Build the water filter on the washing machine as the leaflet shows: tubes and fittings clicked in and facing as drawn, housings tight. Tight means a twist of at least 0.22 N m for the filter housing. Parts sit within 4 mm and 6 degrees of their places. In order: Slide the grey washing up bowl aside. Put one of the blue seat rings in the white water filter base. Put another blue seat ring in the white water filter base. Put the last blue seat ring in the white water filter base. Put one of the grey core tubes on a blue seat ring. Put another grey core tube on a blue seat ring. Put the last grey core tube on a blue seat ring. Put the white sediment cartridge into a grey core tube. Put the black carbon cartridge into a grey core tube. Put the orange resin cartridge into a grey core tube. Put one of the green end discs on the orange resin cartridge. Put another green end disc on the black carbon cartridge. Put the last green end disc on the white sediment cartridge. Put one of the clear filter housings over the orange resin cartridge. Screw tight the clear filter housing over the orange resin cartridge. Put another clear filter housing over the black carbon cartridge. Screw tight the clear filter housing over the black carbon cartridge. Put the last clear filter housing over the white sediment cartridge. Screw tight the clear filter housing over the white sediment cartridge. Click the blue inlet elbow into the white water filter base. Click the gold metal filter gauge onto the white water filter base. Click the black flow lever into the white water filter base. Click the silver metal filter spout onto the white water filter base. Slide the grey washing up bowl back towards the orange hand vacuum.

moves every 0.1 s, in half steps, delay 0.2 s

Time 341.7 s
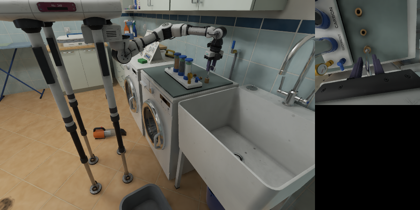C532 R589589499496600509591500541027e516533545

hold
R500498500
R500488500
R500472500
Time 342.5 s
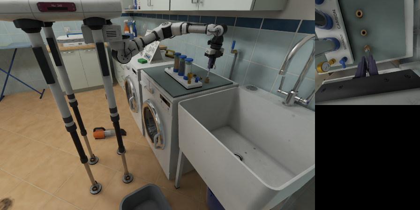C532 R589582499496600509591500541009e516530544

R477470523500532500500e474480529
R466472534498544499500e465480543
R460474541497556501500e458486551
R456476544497564501500e455494554
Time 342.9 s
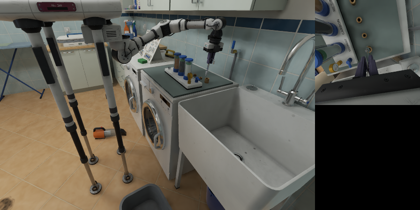C532 R585575503498600509597500523009e510526550

R459476542497566501500e455498552
R460478541497566501500e459504549
R463482537497568503500e463508544
R466486534499568504500e467512539
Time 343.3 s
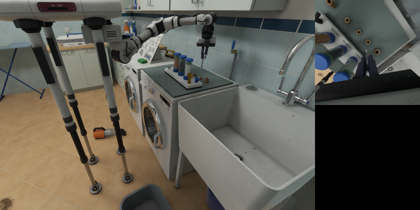C532 R576570512503600508597499476009e500525561

R469486533499566502500e468512535
R471488534499566502500e469514533
R471490534499568502500e469518533
R470492536499568502500e469520531
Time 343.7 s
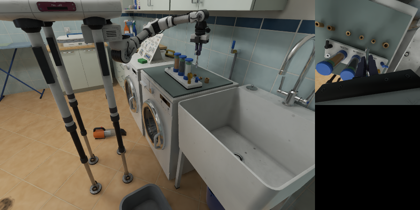C532 R569566520505600505573500431009e493528570

R469492538499568502500e467522531
R468494541499568504500e468522529
R466496545499566504500e458506527
R465496549499566502500e450496526
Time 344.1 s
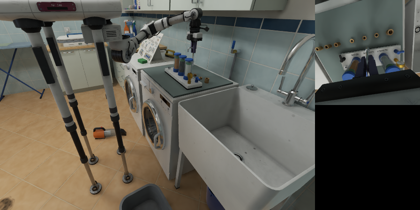C532 R562565528505600501529500404009e486533577

R461498549501568503500e450502526
R458500551501568503500e444496524
R455504552501568503500e444502524
R450506550501568503500e440504523
